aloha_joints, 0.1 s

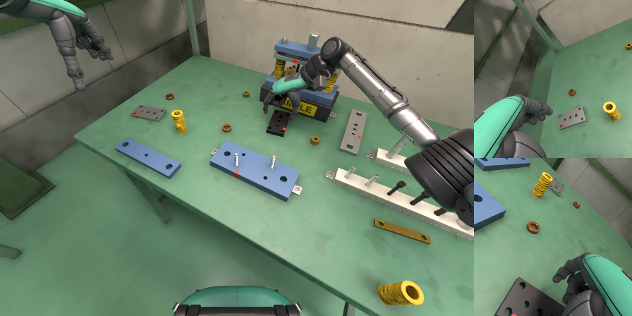R joints 70 24 -48 55 81 -74 -51, 641 -137 48, -1 0 -100, 37 93 -1, 49, tips 15 3 124, 15 91 126, 6 44 75, -10 40 66, -22 39 60. L joints 100 71 -71 112 -105 81 -139, 518 279 262, -1 0 -100, -100 0 1, 96, tips 15 12 123, 21 -106 124, 4 -106 125, -13 -107 122, -28 -104 102. Torso joints 234. Base. Head 0 44. Camera 139 -4 459, 62 0 -79, 0 -100 0
[1.739, 1.237, -1.235, 1.963, -1.838, 1.422, -2.428, 1.00, 0.015, 0.012, 0.123, 0.021, -0.106, 0.124, 0.004, -0.106, 0.125, -0.013, -0.107, 0.122, -0.028, -0.104, 0.102, 1.223, 0.423, -0.843, 0.965, 1.409, -1.289, -0.898, 0.51, 0.015, 0.003, 0.124, 0.015, 0.091, 0.126, 0.006, 0.044, 0.075, -0.010, 0.040, 0.066, -0.022, 0.039, 0.060, 0.234, 0.000, 0.000, 0.000, 0.001, 0.771]

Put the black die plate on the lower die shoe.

[1.736, 1.248, -1.234, 1.962, -1.832, 1.413, -2.436, 1.00, 0.015, 0.012, 0.123, 0.021, -0.106, 0.124, 0.004, -0.106, 0.125, -0.013, -0.107, 0.122, -0.028, -0.104, 0.102, 1.224, 0.420, -0.847, 0.970, 1.404, -1.288, -0.889, 0.50, 0.015, 0.003, 0.124, 0.015, 0.091, 0.126, 0.006, 0.044, 0.075, -0.010, 0.040, 0.067, -0.021, 0.039, 0.060, 0.234, 0.000, -0.021, 0.010, 0.001, 0.771]
